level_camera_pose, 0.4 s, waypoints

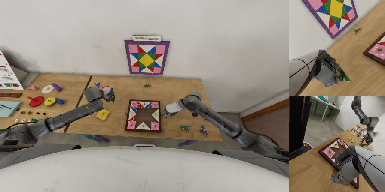R 181 681 264, 0 100 0, -99 0 -12, 27, tips 15 29 135, 25 72 135, 7 72 135, -11 43 71. L -271 680 420, -1 100 0, -22 0 -97, 3, tips 17 -39 134, 26 -61 135, 6 -56 135, -11 -45 63. Base. Head 2 57. Camera 1558, 0 84 54, 100 0 0
R545670316500600500401500488027t500500500i500500500m500500500r500500500 L432670355499600500478500403003t500500500i500500500m500500500r500500500 B500500500 E500500

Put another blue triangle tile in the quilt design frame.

R565671309500600500403500476028 L458670346500600500449500414000t501494498i499504499m501501499 E499500
